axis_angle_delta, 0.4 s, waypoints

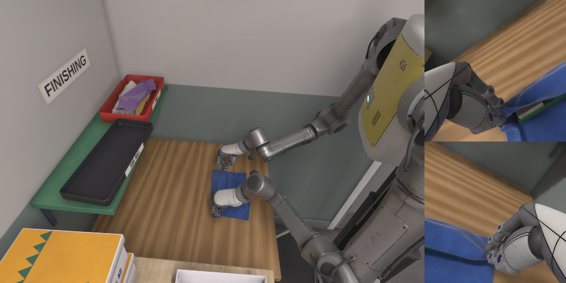R 534 -102 41, 8 13 -99, 100 4 9, 0, tips 18 49 132, 27 59 136, 6 54 133, -12 52 131. L 483 110 43, 10 -4 -99, -95 -29 -8, 0, tips 17 -43 135, 28 -52 135, 6 -51 136, -11 -51 132. Base. Camera 363 647 885, 22 -71 -66, -94 -33 4

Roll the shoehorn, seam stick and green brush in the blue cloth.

right position: 0.0 0.0 -0.2; thumb: 0.1 1.4 -0.6; index: -0.4 -1.4 -0.5; middle: 0.0 -0.2 -0.1; ring: 0.0 0.0 0.0
left position: 0.0 0.1 -0.2; thumb: 0.3 -2.5 -0.9; index: -0.6 1.3 -0.5; middle: 0.0 0.6 -0.3; ring: 0.0 -0.1 0.0
base: 0.0 0.0 0.0
